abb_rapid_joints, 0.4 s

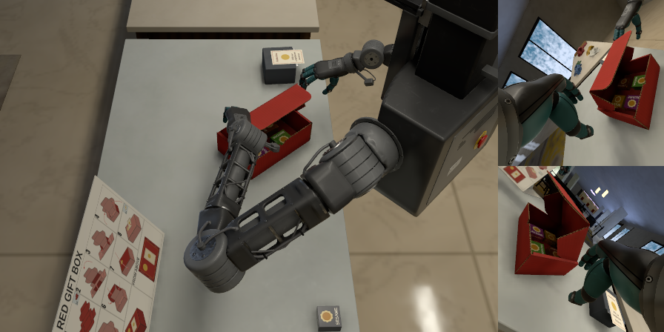R joints -3 53 -21 111 62 -30 -30, 494 -244 133, 34 11 -93, 63 71 31, 61, tips 15 9 124, 21 84 126, 4 84 126, -12 85 122. L joints 31 64 -56 132 23 -43 28, 470 147 239, 39 -3 -92, -66 69 -30, 61, tips 15 -9 125, 21 -84 126, 4 -85 125, -12 -85 122. Torso joints 449. Base. Camera -315 910 1416, 44 -46 -77, -72 -70 1
T_ROB_R: MoveAbsJ [-3.0,53.1,-20.7,111.4,62.1,-29.8,-30.3], vmax, fine, tool0;
T_ROB_R: g_MoveTo 60.5;
T_ROB_R: Set_thumb [15.3,8.7,124.4];
T_ROB_R: Set_index [21.2,83.9,125.8];
T_ROB_R: Set_middle [4.2,84.5,125.6];
T_ROB_R: Set_ring [-12.2,84.9,121.6];
T_ROB_L: MoveAbsJ [30.6,64.1,-55.5,132.2,22.9,-42.7,27.8], vmax, fine, tool0;
T_ROB_L: g_MoveTo 60.6;
T_ROB_L: Set_thumb [15.3,-8.9,124.5];
T_ROB_L: Set_index [20.7,-84.3,125.5];
T_ROB_L: Set_middle [3.7,-84.7,125.0];
T_ROB_L: Set_ring [-12.3,-85.0,121.7];
Set_torso [448.8];
Set_base [0.0,0.0,0.0];

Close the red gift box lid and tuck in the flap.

T_ROB_R: MoveAbsJ [16.7,39.3,-27.7,90.0,68.3,-48.6,-17.7], vmax, fine, tool0;
T_ROB_R: g_MoveTo 61.0;
T_ROB_R: Set_thumb [15.3,8.8,124.5];
T_ROB_R: Set_index [21.2,84.0,125.8];
T_ROB_R: Set_middle [3.7,84.6,125.5];
T_ROB_R: Set_ring [-12.3,85.3,121.7];
T_ROB_L: MoveAbsJ [40.9,49.0,-53.1,125.5,41.0,-70.4,40.9], vmax, fine, tool0;
T_ROB_L: g_MoveTo 60.7;
T_ROB_L: Set_thumb [15.4,-8.5,123.9];
T_ROB_L: Set_middle [3.7,-84.8,124.8];
T_ROB_L: Set_ring [-12.2,-85.2,121.4];
Set_base [0.0,-0.1,0.0];
